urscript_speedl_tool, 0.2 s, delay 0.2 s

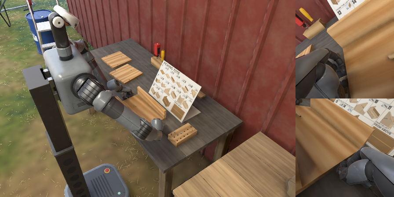R 34 1275 1133, -22 97 12, 49 0 87, 0, tips 37 65 101, 25 44 64, 6 40 64, -13 37 60. L -183 1263 1456, 1 100 -2, -67 -1 -74, 6, tips 17 -30 107, 25 -62 109, 6 -44 67, -13 -42 59. Base. Camera 2048, -1 66 76, 100 1 0

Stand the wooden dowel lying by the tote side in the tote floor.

speedl(in_tool([0.000, 0.000, 0.000, 0.00, 0.00, 0.00]), a=5) # right
rq_move(255) # right
set_thumb([0.000, 0.000, 0.000]) # right
set_index([0.000, 0.000, 0.000]) # right
set_middle([0.000, 0.000, 0.000]) # right
set_ring([0.000, 0.000, 0.000]) # right
speedl(in_tool([-0.024, -0.008, -0.034, 0.00, 0.00, 0.00]), a=5) # left
rq_move(233) # left
set_thumb([0.000, 0.000, 0.000]) # left
set_index([0.000, 0.000, 0.000]) # left
set_middle([0.000, 0.003, 0.005]) # left
set_ring([0.000, 0.001, 0.008]) # left
set_base([0.000, 0.000, 0.00])
